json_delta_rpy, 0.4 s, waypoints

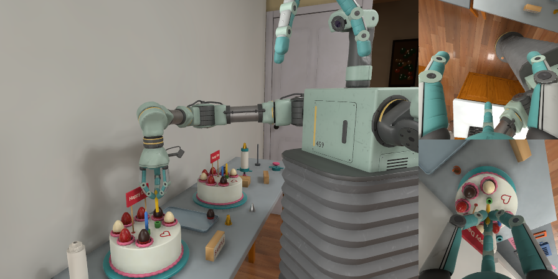R 587 -186 207, -1 0 -100, 24 97 0, 4, tips 0 -10 146, 7 5 146, -10 6 147. L 382 247 581, 0 0 -100, 0 -100 0, 142, tips 0 82 147, 71 -41 147, -71 -41 147. Base. Camera 667 632 522, -29 -94 -18, -95 30 -2

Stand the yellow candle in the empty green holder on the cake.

{"right": {"position": {"x": 2.1, "y": 3.8, "z": -18.8}, "rotation": {"roll": 0.2, "pitch": -0.3, "yaw": 0.5}, "grip": 0.00, "thumb": {"thumb_x": 0.0, "thumb_y": 8.9, "thumb_z": -4.2}, "index": {"index_x": -10.0, "index_y": -4.0, "index_z": -6.0}, "middle": {"middle_x": 12.1, "middle_y": -8.9, "middle_z": -8.0}}, "left": {"position": {"x": -0.3, "y": -0.4, "z": 0.2}}, "base": {"forward": 0.2, "left": 0.1, "turn_left": 0.0}}
